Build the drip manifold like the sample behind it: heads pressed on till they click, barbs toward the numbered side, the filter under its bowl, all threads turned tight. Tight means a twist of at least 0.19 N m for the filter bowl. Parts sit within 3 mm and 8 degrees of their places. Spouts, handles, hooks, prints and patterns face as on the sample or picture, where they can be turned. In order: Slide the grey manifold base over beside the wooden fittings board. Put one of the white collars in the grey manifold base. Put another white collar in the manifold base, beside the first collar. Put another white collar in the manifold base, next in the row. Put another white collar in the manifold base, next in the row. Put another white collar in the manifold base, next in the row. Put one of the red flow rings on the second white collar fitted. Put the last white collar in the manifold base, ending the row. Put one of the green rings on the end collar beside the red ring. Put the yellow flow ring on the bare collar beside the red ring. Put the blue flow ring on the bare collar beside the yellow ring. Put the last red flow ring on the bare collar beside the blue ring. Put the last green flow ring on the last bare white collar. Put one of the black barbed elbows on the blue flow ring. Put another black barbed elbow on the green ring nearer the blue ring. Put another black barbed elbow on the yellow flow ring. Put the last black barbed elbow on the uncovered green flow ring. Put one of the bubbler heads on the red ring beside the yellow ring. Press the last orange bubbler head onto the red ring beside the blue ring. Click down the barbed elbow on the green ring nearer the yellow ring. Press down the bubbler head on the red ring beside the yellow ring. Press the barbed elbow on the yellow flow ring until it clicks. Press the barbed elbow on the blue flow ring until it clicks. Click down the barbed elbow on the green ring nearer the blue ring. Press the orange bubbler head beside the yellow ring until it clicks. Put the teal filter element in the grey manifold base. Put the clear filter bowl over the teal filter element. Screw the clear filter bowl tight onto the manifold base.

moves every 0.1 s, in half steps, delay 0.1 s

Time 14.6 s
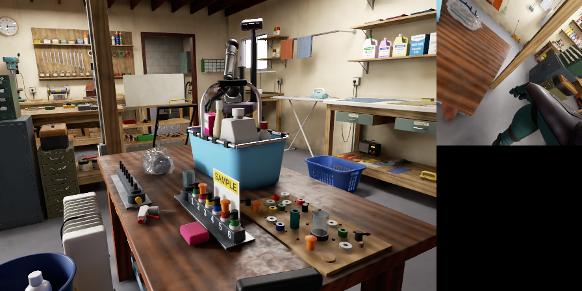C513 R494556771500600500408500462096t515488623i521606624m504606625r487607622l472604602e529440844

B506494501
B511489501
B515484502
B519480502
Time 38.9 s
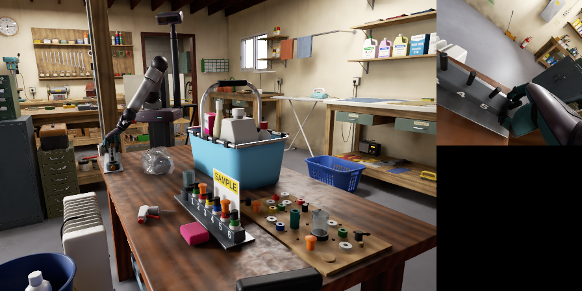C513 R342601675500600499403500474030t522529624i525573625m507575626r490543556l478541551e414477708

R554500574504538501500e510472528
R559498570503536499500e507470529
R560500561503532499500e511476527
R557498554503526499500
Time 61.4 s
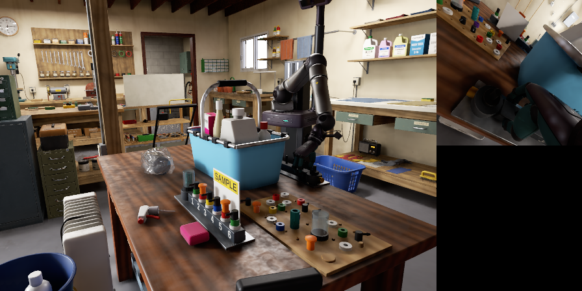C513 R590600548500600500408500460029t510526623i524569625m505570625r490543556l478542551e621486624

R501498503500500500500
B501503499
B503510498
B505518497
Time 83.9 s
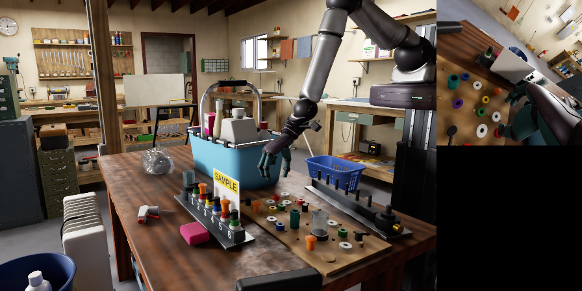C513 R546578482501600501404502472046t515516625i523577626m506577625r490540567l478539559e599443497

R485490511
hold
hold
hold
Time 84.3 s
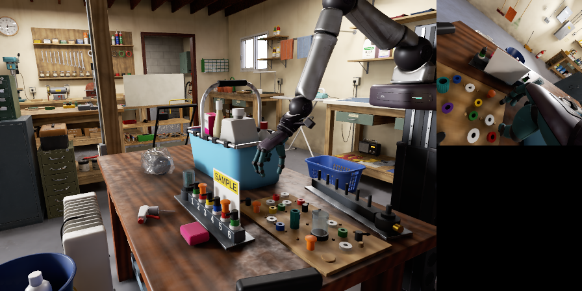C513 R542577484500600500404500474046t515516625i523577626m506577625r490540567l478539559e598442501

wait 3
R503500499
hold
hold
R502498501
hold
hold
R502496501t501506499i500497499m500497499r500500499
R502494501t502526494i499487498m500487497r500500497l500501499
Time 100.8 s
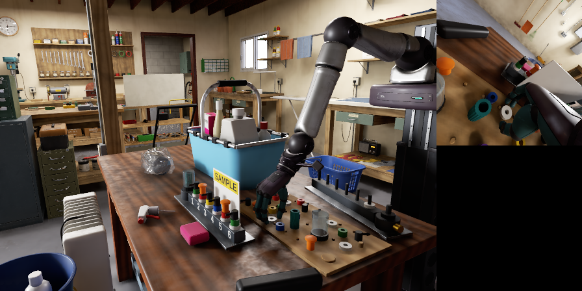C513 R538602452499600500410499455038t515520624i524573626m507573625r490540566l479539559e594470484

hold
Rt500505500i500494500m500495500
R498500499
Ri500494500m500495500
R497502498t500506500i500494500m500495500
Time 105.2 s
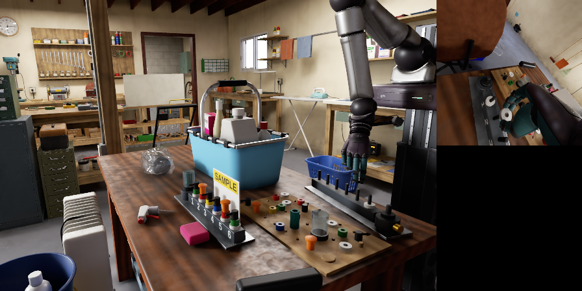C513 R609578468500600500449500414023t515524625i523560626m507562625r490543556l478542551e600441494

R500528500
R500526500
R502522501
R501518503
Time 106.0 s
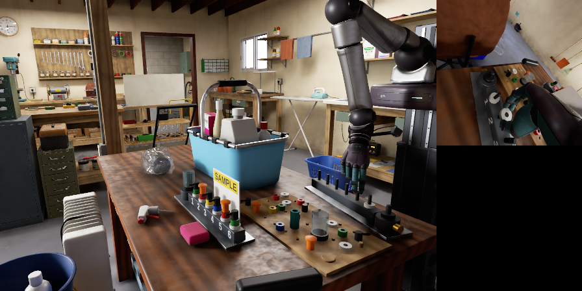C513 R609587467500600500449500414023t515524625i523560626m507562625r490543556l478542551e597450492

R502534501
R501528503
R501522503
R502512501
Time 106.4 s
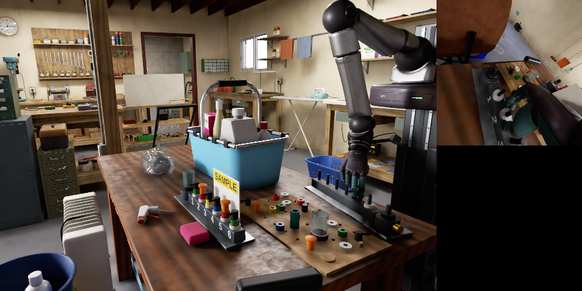C513 R609593467500600500449500414023t515524625i523560626m507562625r490543556l478542551e595457491

R502506501
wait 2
R502498501t500507499i500497499m500497499
Rt501500500i500499500m500499500
Rt500498500i500502500m500502500
R501496503t500496500i499504500m500504500
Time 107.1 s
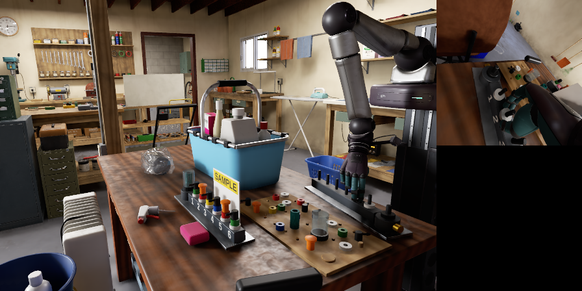C513 R609594467500600500449500414024t514523625i524561626m507563625r490543556l478542551e594458490

R501492503t500493499i500513499m500511499r500499502l500499501
R501486503t500496499m500509500r500497503l501498505
R500470500t500501499i500507500r500498506l500499504
R498454496m500501500r500499504l501498504
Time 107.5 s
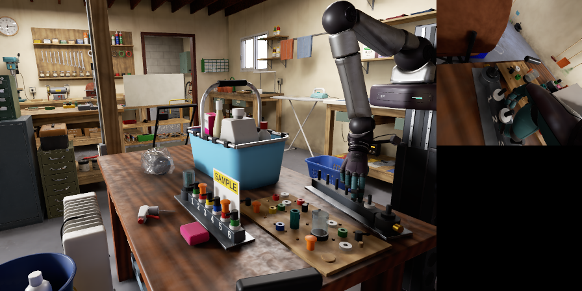C513 R609593467500600500449500414040t514517625i524572625m507572625r490541558l478541552e595457490

R491442484500498500500t500503500l500499504
R482440470r500500502l501499504
R470450448500498500500r500500502l500500503
R458462427500498500500r500500502
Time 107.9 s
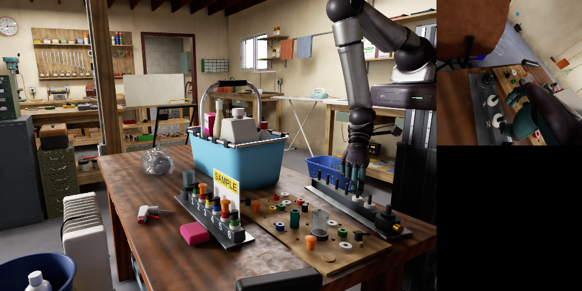C513 R607584465500600500449500414038t515520624i523573626m507573625r490540562l478539558e598447491

R444476408500496500500r500500502
R436486395500496500500r500500502
R434494389500496500500r500500502
R434496389499496502500
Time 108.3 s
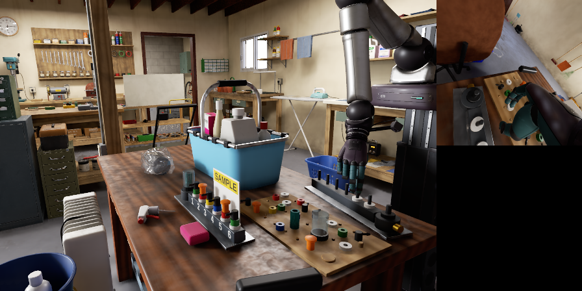C513 R599579451500600501451501413038t515520624i523573626m507573625r490540565l478539559e603441488

R434496391499496502500
R436498392499496502500
R440498400498496499500
R446502412
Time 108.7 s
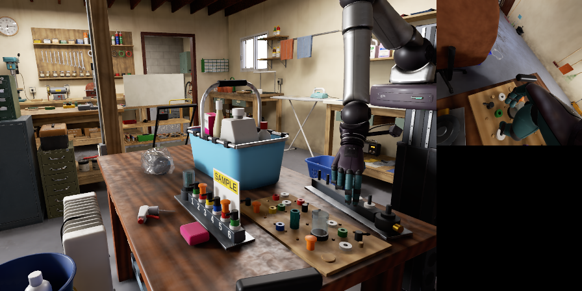C513 R587579431500600501453501412038t515520624i523573626m507573625r490540566l478539559e604443483

R457510432499498502500
R468522448499498502500
R479540466
R488552479
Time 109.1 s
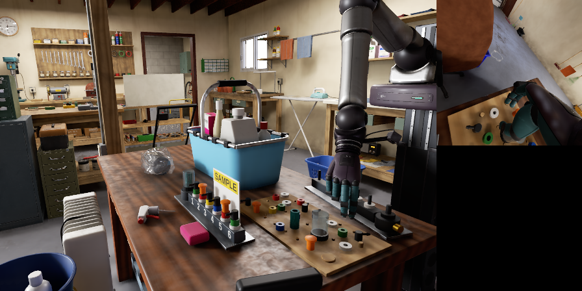C513 R579581418500600500455501411038t515520624i523573626m507573625r490540566l478539559e603450479

R494558491
R498556499
R501546503
R501534503
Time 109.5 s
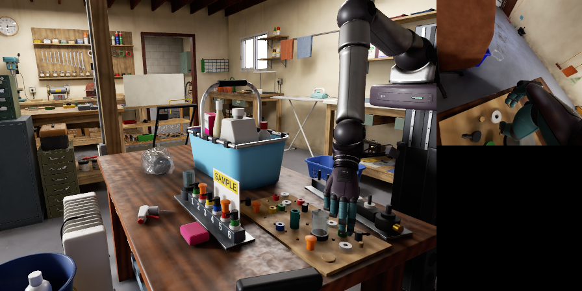C513 R577591415500600500455501411038t515520624i523573626m507573625r490540566l478539559e601459477

R501522503
hold
R501504503
hold
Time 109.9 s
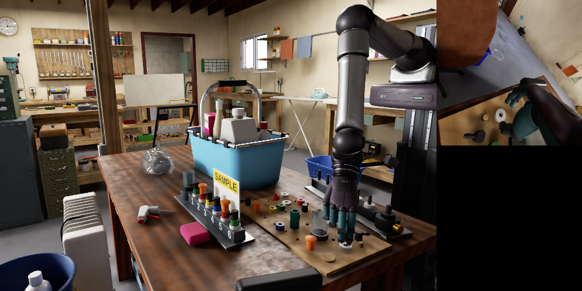C513 R577595415500600500455500411038t515520624i523573626m507573625r490540566l478539559e600464476

hold
hold
R503506502
R505514503499500502500
R505524503
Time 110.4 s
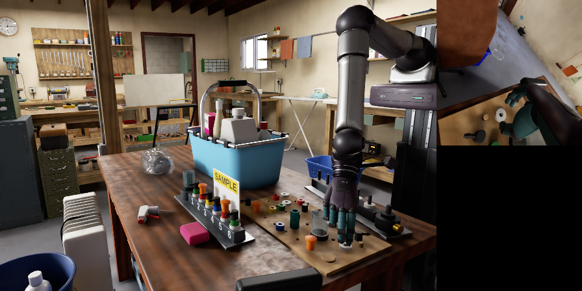C513 R577596415500600500455500411038t515520624i523573626m507573625r490540566l478539559e600464476

R502528504497500501500
R502528504
R501522503
hold
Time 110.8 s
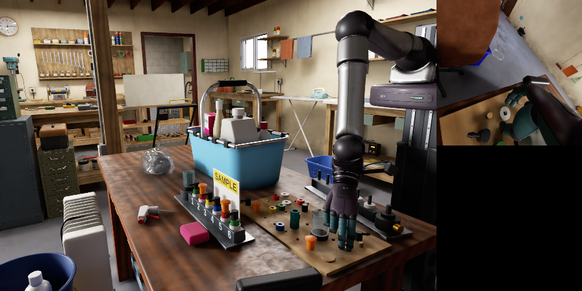C513 R578601415500600499455499411038t515520624i523573626m507573625r490540566l478539559e599468475

hold
hold
R500502500t500505500i500495500m500496500
hold
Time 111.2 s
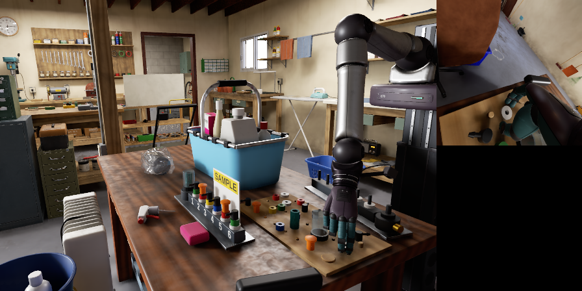C513 R578602415500600499455499411038t515520624i523573626m507573625r490540566l478539559e599470475

R499500497i500494500m500495500
Rt500506500i500494500m500495500
Rt500507500i500494500
R498500499i500494499m500495500
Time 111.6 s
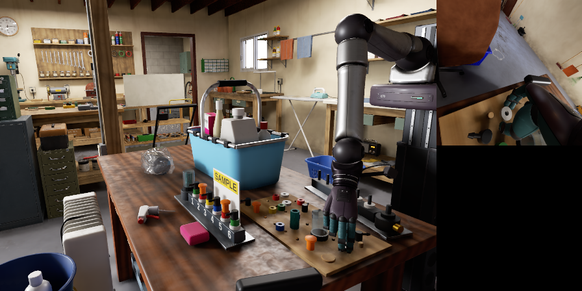C513 R578602415500600499455500411031t514520625i523565626m507566625r490540566l478539559e599470475

R498498499t501510499i500494500m500495500
R498492499t501511499i500495500m500495500
R502474501t501507499i500501500m499500500
R504452508t501510497i499498498m499497498r500500499l501500499
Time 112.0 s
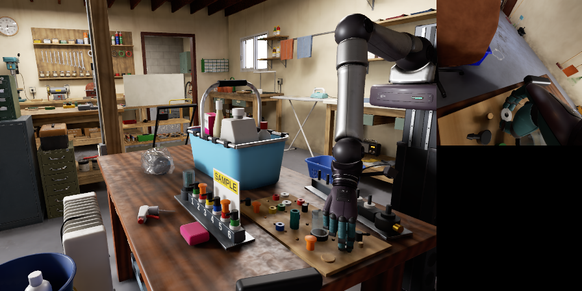C513 R578601414500600499455499411024t515523625i524561626m507563626r490540566l478539559e599470475

R508428520t501514496i499494497m499494497r500500497l501500497
R515414537500504500500t501515496i499492497m500492496
R525408559500506500500m500492497r500500497l501500497
R533412579500508500500r500500497
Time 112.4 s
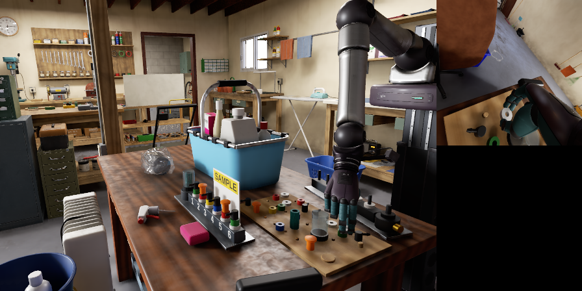C513 R579590418500600499454499411022t515525624i524561625m506563625r490540563l479539557e600459477

R541422596503510499500r500500497l501501498
R545434607503510499500r500500497l500500498
R550452615501510498500
R551466620501512498500t500514497r500501497l500500498
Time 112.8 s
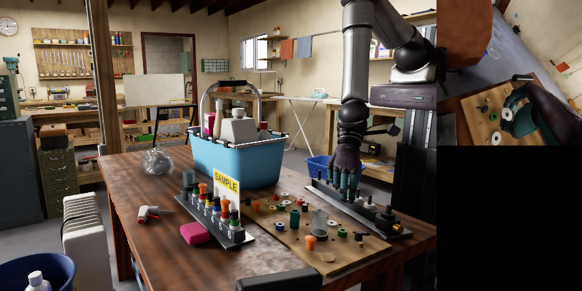C513 R586577434499600500449499414022t515525624i524561625m506563625r491540560l479539554e605442483

R553480624501512498500
R553488624501512498500
R553496624501512498500r499501499l500501499
R551498620500512500500
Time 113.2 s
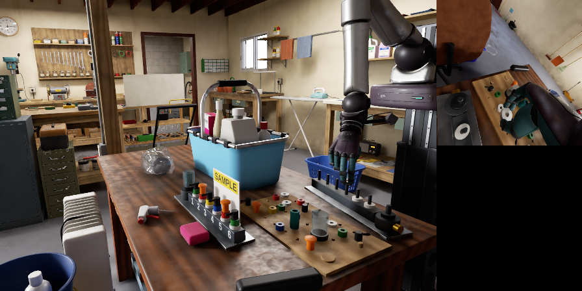C513 R594573455500600500443500418023t514525625i524561625m506563625r491541557l479540552e606435491

R548500611500510500500
R542500597500510500500r500501499l500501499
R535500580
R528500561500506500500
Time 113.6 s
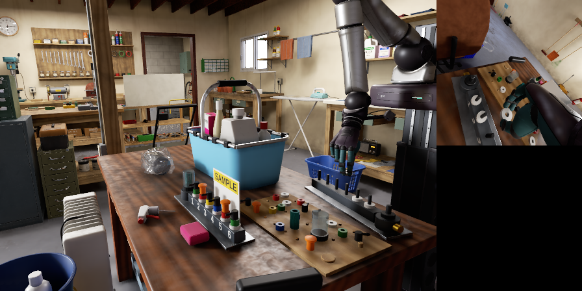C513 R602573473500600500438500422023t514525625i524561625m506563625r490542556l478541551e603435499

R519500542
R512502525
R505508513
R503514507
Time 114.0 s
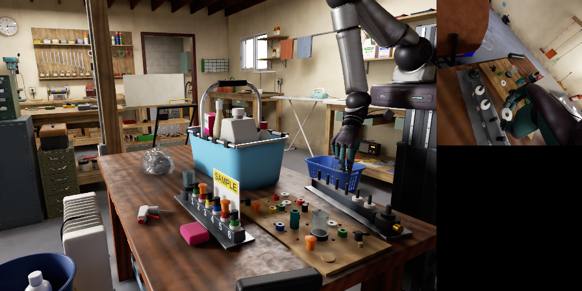C513 R605573480500600500436499423023t514525625i524561625m506563625r490542556l478541551e601437503

R502520504
R502520501
R500516500
R502510501
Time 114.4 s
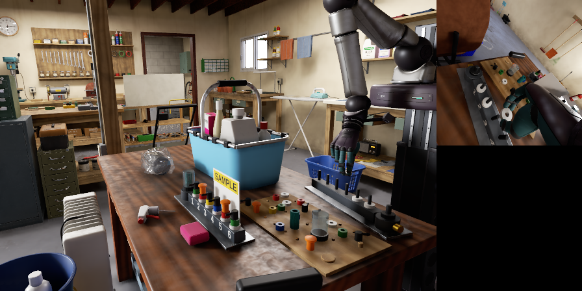C513 R605577480500600500436500423023t514525625i524561625m506563625r490542556l478541551e598440503

R502504501
hold
hold
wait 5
R502508501
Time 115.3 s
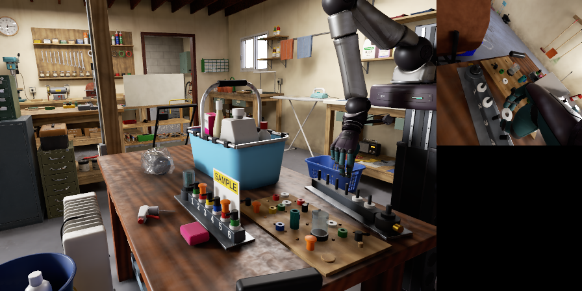C513 R605578480500600500436500423023t514525625i524561625m506563625r490542556l478541551e598442503

R503516499501500503500
R504526501500500507500
R504528498500500507500
R504528501501500506500
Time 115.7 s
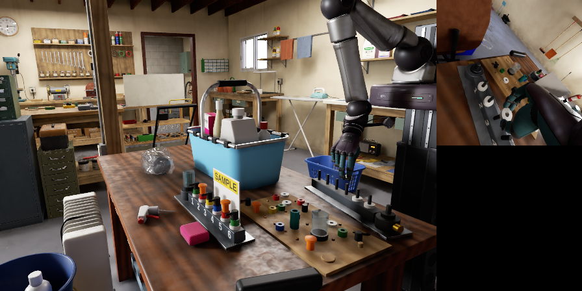C513 R605581480498600500436499423023t514525625i524561625m506563625r490542556l478541551e596445501

R503522499
R502520501
R502520501
R502524501
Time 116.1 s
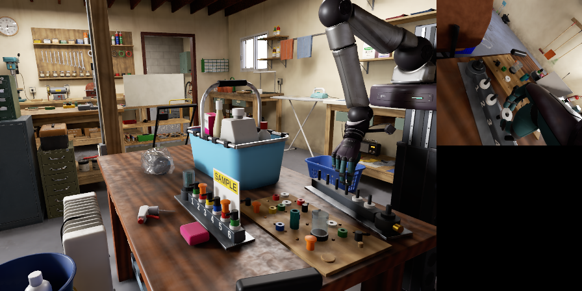C513 R606585480496600500436498423023t514525625i524561625m506563625r490542556l478541551e594451499

R502530501
R502534501
R502534501
R502528501
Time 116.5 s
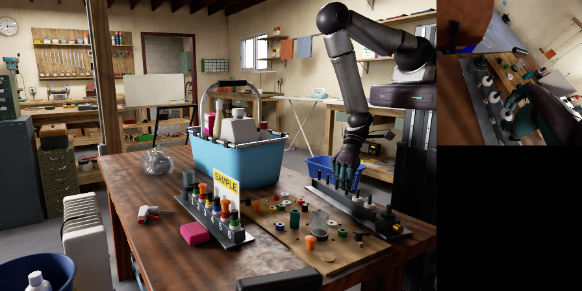C513 R606590480496600500436498423023t514525625i524561625m506563625r490542556l478541551e592456498

R503522502
hold
R501506503
hold
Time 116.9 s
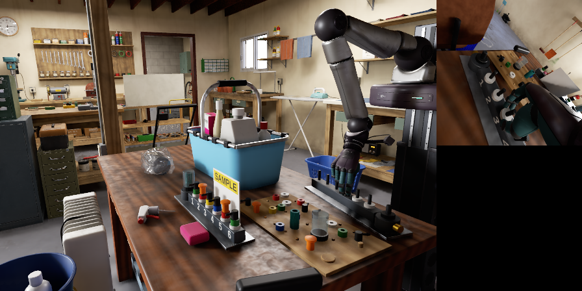C513 R606594480496600500436498423023t514525625i524561625m506563625r490542556l478541551e591461498

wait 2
R502498501t501511498i499495499m500494498r500501500
Rt500504499i500498499m500498499
Rt500499500i500501500m500501500r500499500
Rt500497500i500503500m500503500r500499500
R502492501t500495500i500505500m500505500
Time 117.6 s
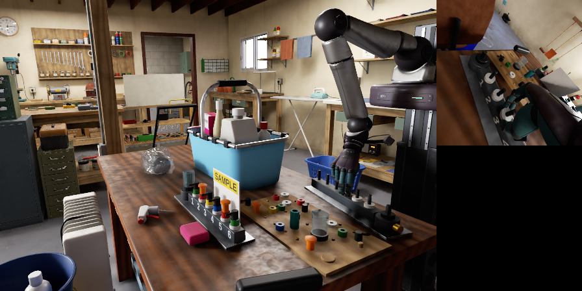C513 R606594480496600501436498423025t514524625i524562625m506564625r490543556l478541551e591461497

R501484503499502502500t501494500i500510500m500509500r500499504l500500503
R495468504499504502500t501498500m500506500l500499503
R488452506498508499500t501501500r500499507l501498506
R478442511499516497500l500499503
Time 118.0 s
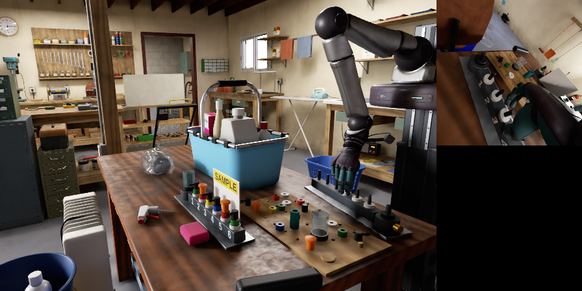C513 R605591480496600500436497424039t515518625i524571625m506572625r490541559l478541553e592459498

R464440517499524497500r500500504l500500503
R451450522499534497500t500501500l500500502
R443462526498540496500r500500502
R436478529498544496500l500500501
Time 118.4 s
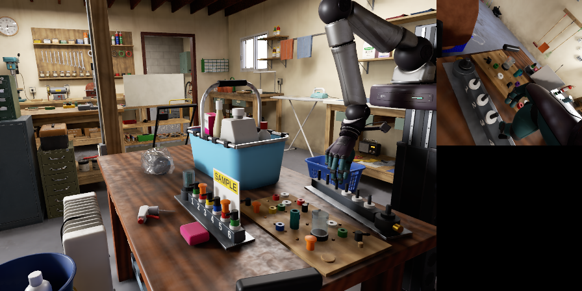C513 R600582482497600500427498432038t515520625i524573625m507573625r490540565l478540558e595447502

R434488529499546497500l500500501
R432494528499548497500
R434498529499548497500
R434498529501548498500
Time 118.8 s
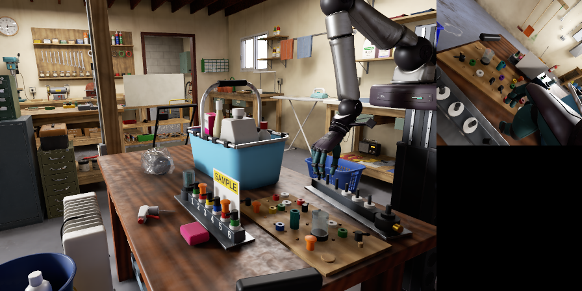C513 R589579487499600500411500454037t515521625i524573625m507573625r490540566l478540559e597441505

R434498529500546500500
R435498528502546501500
R434498529502546501500
R434498529502546501500
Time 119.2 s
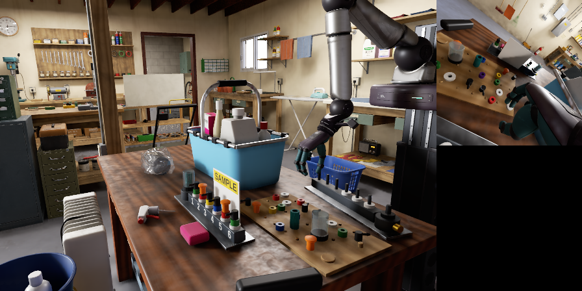C513 R577579492500600500402500481037t515521625i524573625m507573625r490540566l478540559e598440504

R436498529500546500500
R441500525499542502500
R447502524499538502500
R458512519500530500500
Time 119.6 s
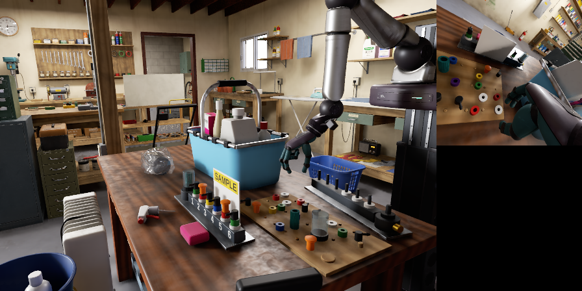C513 R566579496500600500400500508037t515521625i524573625m507573625r490540566l478540559e599440500

R467522516500524500500
R479538510502516501500e483540483
R487552508502510501500
R493558503
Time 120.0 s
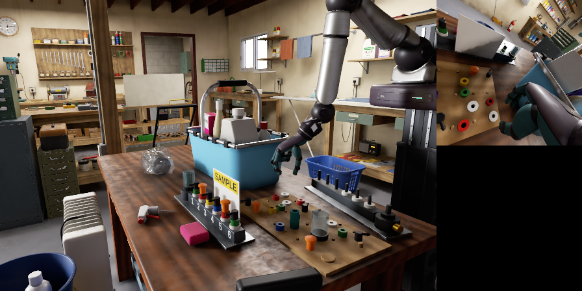C513 R559583499500600500403500523037t515521625i524573625m507573625r490540566l478540559e598444496

R498558503
R502548501
R502536501
R502522501
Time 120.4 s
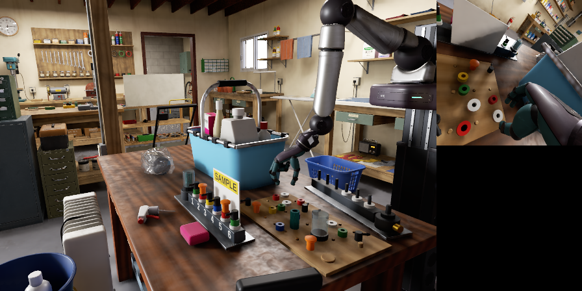C513 R558592499500600500403500525037t515521625i524573625m507573625r490540566l478540559e594453495

R502512501
hold
hold
hold
